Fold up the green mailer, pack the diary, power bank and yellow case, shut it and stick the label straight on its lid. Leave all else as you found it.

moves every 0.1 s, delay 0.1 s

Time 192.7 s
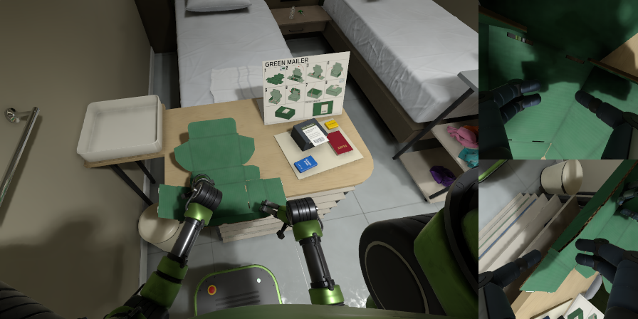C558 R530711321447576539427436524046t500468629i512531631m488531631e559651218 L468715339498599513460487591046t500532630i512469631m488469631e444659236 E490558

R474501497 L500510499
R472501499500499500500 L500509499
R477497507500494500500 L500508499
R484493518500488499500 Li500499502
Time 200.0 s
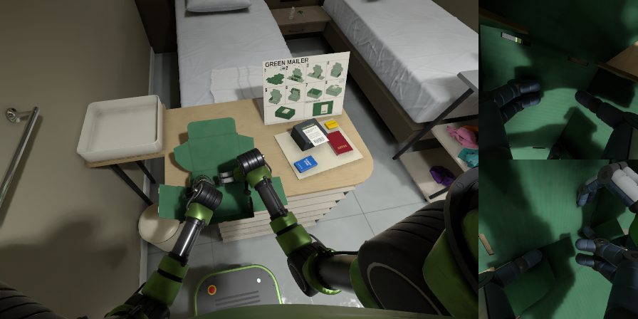C558 R490708350437578505424440473046t500468630i512531631m488531631e549658264 L468717340498599513460488591046t500532630i512469630m488468631e445659237 E490558

R523493464500505498500
R528490465501504497500 L500506498
R537485475501503496500 L500499498
R546480487501504495500 L500487499501498500500
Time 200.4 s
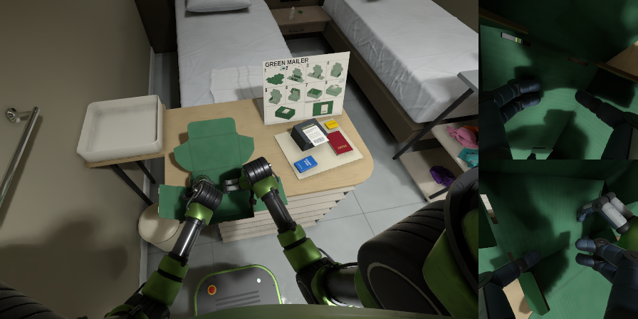C558 R497706340439579509422443477046t500468629i512531631m488531631e555659252 L468717340498599513460488591046t500532630i512469631m488468631e445659237 E490558

R551476495500506495500 L500466499i500489505m500501500
R550476497500511498500 L500446499i500492502m500501499
R542478497500523505500 L500432499i500505497
R533482495500537514500 L500434498501497496500i500509495
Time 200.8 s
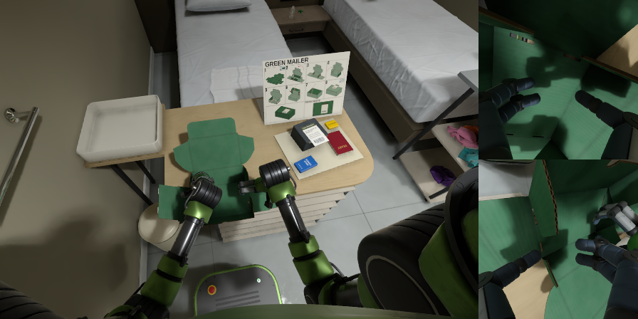C558 R514698337443581514418446484046t500468629i512531631m488531631e556658244 L468705339498599513459487590051t500532630i512459636m488468631e444659236 E490558

R523486495499549521500 L501450497503487482500i500509495
R518489495498555525500 L501469496504475467500i500506497
R514491495496558526500 L501485495504465455500
R512492495495559526500 L501493495504459449500
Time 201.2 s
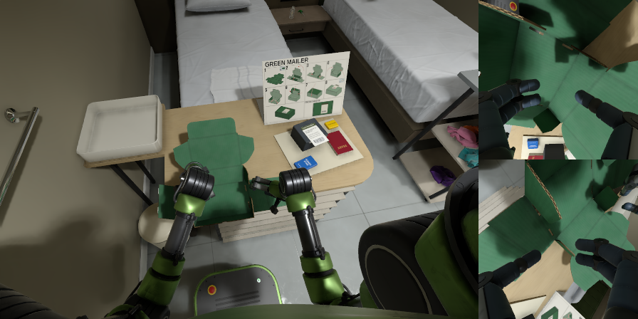C558 R522693337442568546436428526046t500468629i512531631m488531631e557655230 L469689339518597518442496581047t500532630i512468631m488469631e444659234 E490558

R510494495493559526500 L502498494502455446500
R509495496491558527500 L504499494500452446500
R509496496488558527500 L505500494497451447500
R509497497486558527500 L506500494495449449500
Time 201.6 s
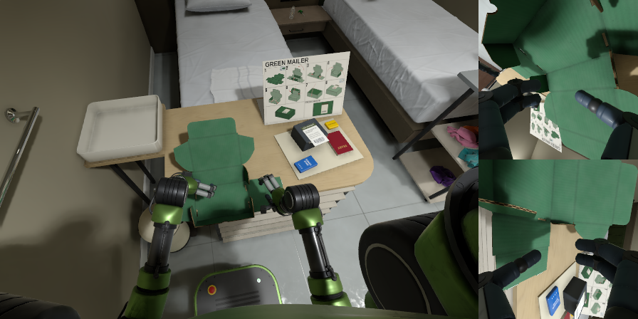C558 R526691337465558573491420559046t500468629i512531631m488531631e560652221 L471688338557572540419540543046t500532630i512469631m488469631e443658223 E490558

R507499497484557527500 L507501494492449451500
R506500498483557528500 L508502494489448452500
R505501498481556528500 L508502494486447453500
R505502498479555529500 L508502494483447454500
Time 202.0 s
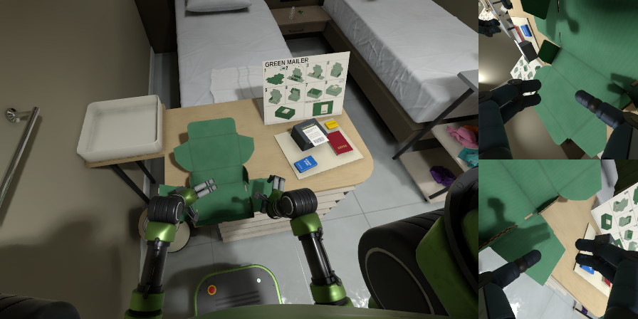C558 R528690336493564576547435560046t500468629i512531631m488531631e562652221 L473687337559546567439579500046t500532630i512469631m488469631e442656215 E490558

R504503499477554529500 L508502495481446455500
R504504499476553530500 L509502495478446457500
R504506500474552530500 L509501496475447459500
R504506499476546528500 L509501497476452464500
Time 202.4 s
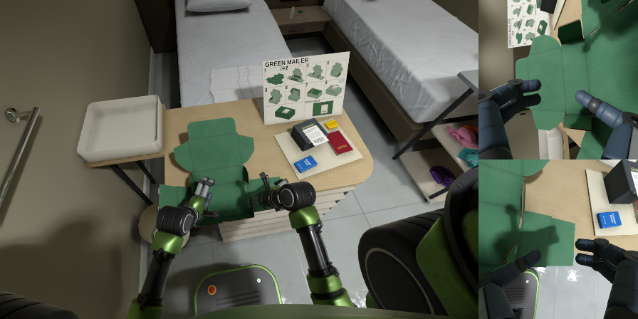C558 R531692335511585551595476519046t500468629i512531631m488531631e559654228 L476688336526539588508590458046t500532630i512469631m488469631e437655212 E490558

R503504500484531519500 L506501497482468476500
R501502499492516510500 L503501498491484487500
hold
hold
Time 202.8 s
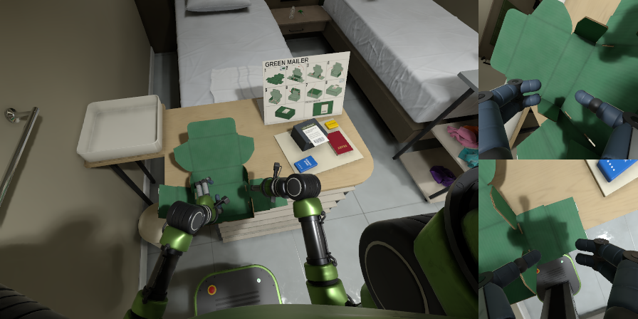C558 R531693335506595532599497487046t500468629i512531631m488531631e556655230 L477688335507552585547574452046t500532630i512469631m488469631e437656215 E490558

L499500499500500500500
hold
hold
R502503500491515511500 L503500499489483489500
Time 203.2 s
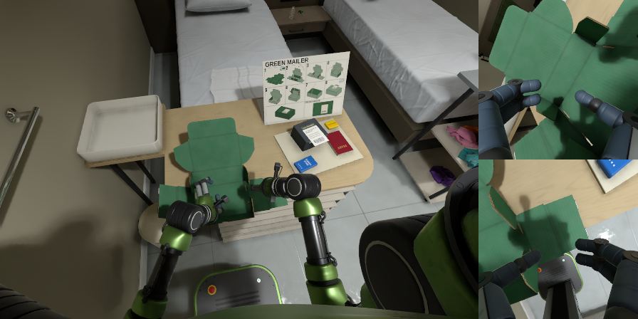C558 R531693335506595532599498487046t500468629i512531631m488531631e557655231 L477688335507552585548573452046t500532630i512469631m488469631e437656215 E490558

R503507500482531522500 L506500499477466477500
R504510500474542531500 L509500499467454469500
R504512500471545535500 L509501500463450467500
R504514499470544536500 L508503500459450469500
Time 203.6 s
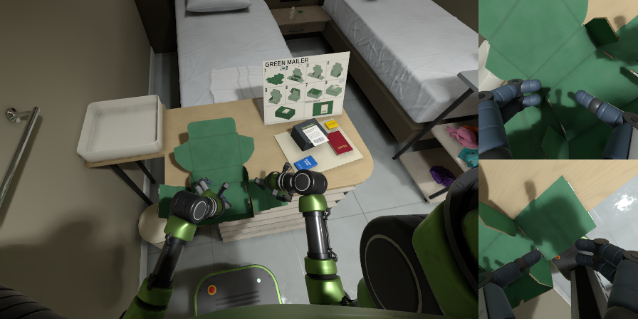C558 R532697334485599509583517448046t500468629i512531631m488531631e553656235 L479689335492576565584540464046t500532630i512469631m488469631e441658226 E490558

R503516498470543538500 L507506500459453471500
R502518497469542539500 L505522499468466478500
R501519496469541540500 L503541499480479487500
R501520496470539541500 L501558498
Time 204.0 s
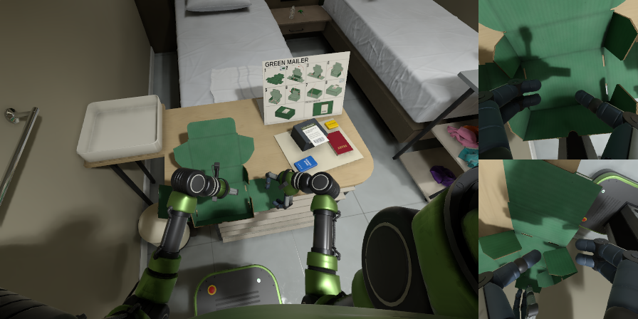C558 R531702333443582493538518409046t500468629i512531631m488531631e548657237 L481696334495596527600506496046t500532630i512469631m488469631e445659237 E490558

R500521495472536540500 L500562498497497498500
R500515496480526529500 L499546498
R500508497 L499525498
hold
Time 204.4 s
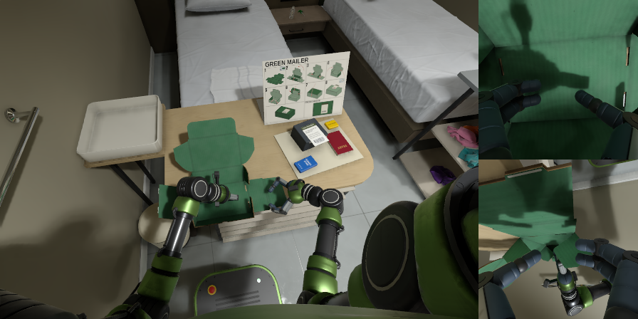C558 R531707332416554499501500400046t500468629i512531631m488531631e546657238 L481713334496597524600504499046t500532630i512469631m488469631e444659237 E490558

hold
R500500499500500500500 L500500499500500500500
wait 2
Rt500497502i500503502m500503502
Rt500480509i500519509m500519509
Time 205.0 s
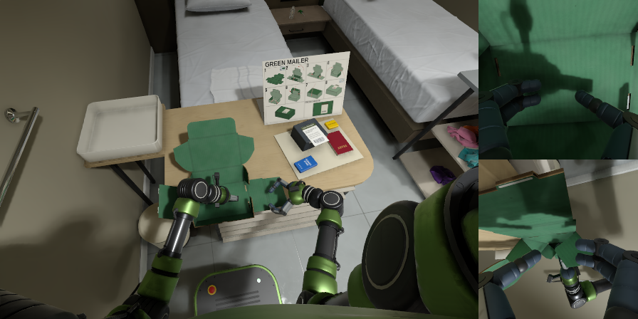C558 R531707332415553499500500400047t500467630i512531631m488532631e546657238 L481713334496597524600504499046t500532630i512469631m488469631e444659237 E490558

Rt500456509i500546509m500546509
Rt500441499i500562498m500562498
Rt500450491i500554489m500554489
Rt500470489
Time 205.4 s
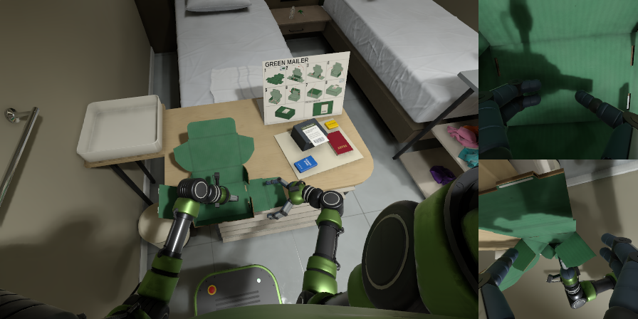C558 R531707332415553499501500400126t500412635i512590636m488590636e546657238 L481713334496597524600504499046t500532630i512469631m488469631e445659237 E490558

Rt500485491
hold
Ri500501499
R492503496500500498500 L500503499
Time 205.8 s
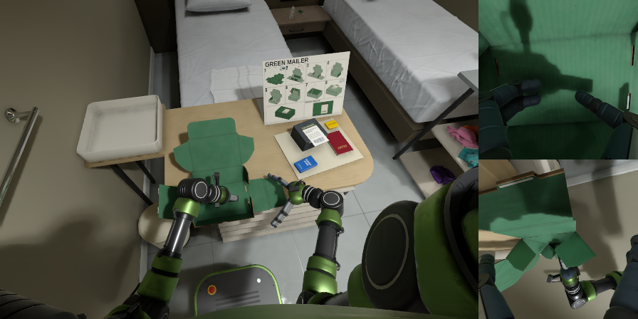C558 R531707332415553499501500400126t500399628i512602629m488602629e546657238 L481713334496597524600504499046t500532630i512469631m488469631e444659237 E490558

R478511492500500496500 L500509499
R466516489500500493500 L500514499
R460516487501500490500 L500518499
R462512490501500490500 L499516499
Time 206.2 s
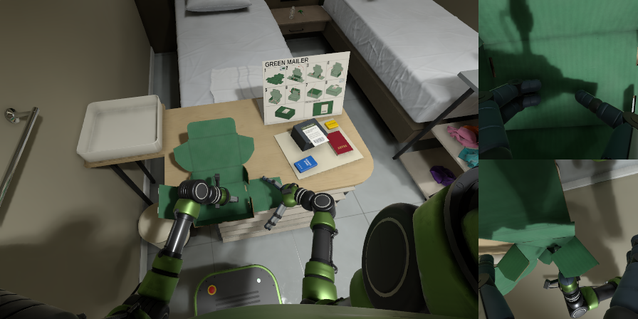C558 R522712330419559499501499400126t500399628i512603629m488602629e547656232 L481717334496597524600504499045t500531629i512469631m488469631e445659237 E490558

R465507494
R472503502 Lm500501501
R482499512500501500500 Lt500502502
R490497520500501502500 Lm500501502
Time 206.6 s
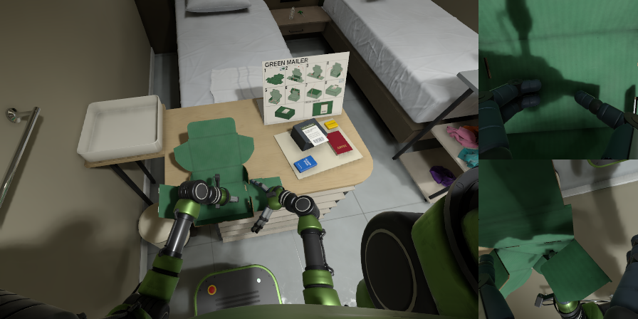C558 R512714330422563499501500400126t500399628i512603629m488602629e552655230 L481717335497597524600503499045t500531628i512469631m488468629e444659238 E490558

R494497524500500503500 Lt500502503
R496497525500500503500
R496498525 Lt500503504m500501503
R497499524
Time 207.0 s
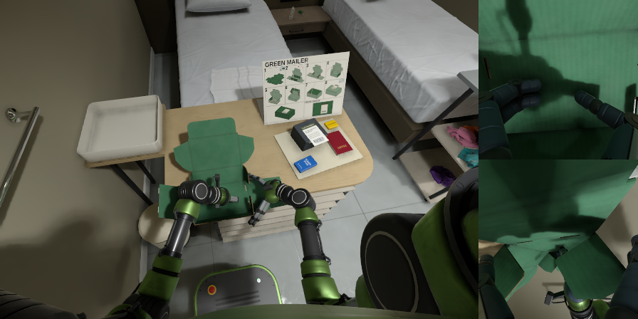C558 R510713338421561500501500400126t500399628i512603629m488603628e553657237 L481717335497597524600503499045t500531628i512469631m488468629e444659238 E490558

R497500524
R495501519500497499500m500498502
R492501513500492499500 Lt500504504m500501503
R489501506500488498500m500497502
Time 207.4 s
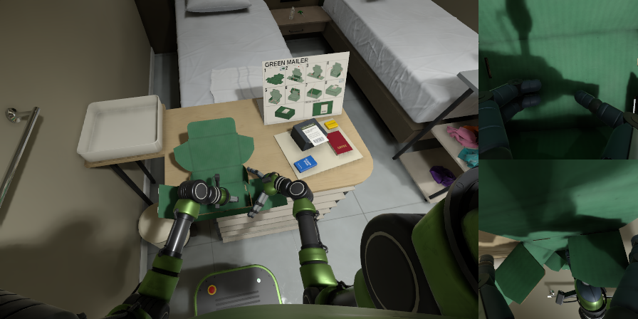C558 R509713344421561497504500400126t500399628i512603629m488605626e553658245 L481717335497597524600503499045t500531629i512469631m488469630e444659238 E490558

R487501502500485498500m500496503
R488501502500487499500m500495504
R491501502500492499500m500496503 Lt500505503
Lm500501502
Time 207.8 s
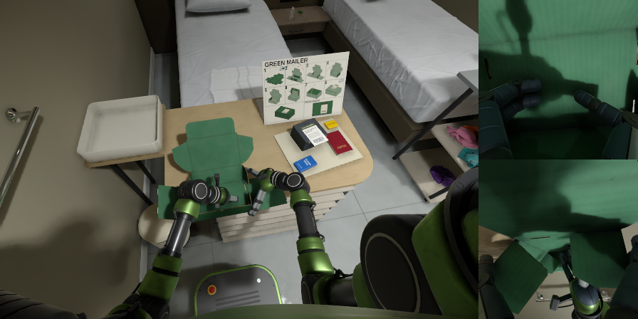C558 R506713344423562486518500402126t500398627i512603629m488603628e553659251 L481717335497597524600503499044t500530629i512469631m488469631e444659238 E490558

hold
Rt500498499 Lt500507503
hold
R496501500500499501500t500505504i500495503m500498501 Lt500508503
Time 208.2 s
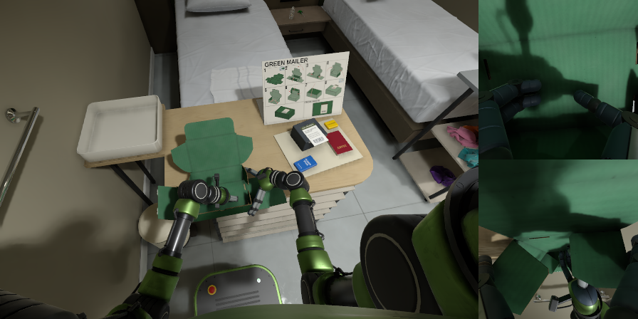C558 R506713344423562485519500402126t500395625i512603629m488602629e553659251 L481717335497597524600503499044t500530629i512469631m488469631e444659238 E490558

R496500499499499506500t500515510i500486508m500499500
R496498497498499512500m500501500 Lt500508504
R497496496498499513500t500512509i500489507m500501500 Lt500509504m500500502
R498494495498499510500t500499500i500501500m500494505
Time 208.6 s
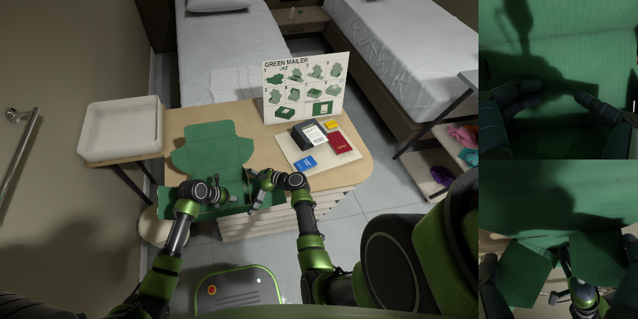C558 R506712343417553485518500402126t500405632i512592635m488603628e553659252 L481717335497597524600503499044t500531629i512469631m488469631e444659238 E490558

R499491495498499507500m500489507
R499490495498499506500t500497498 Lt500510504
R499488496499499506500t500501500i500499500m500496502 Lm500499502
R500489496499499506500t500502501m500501500
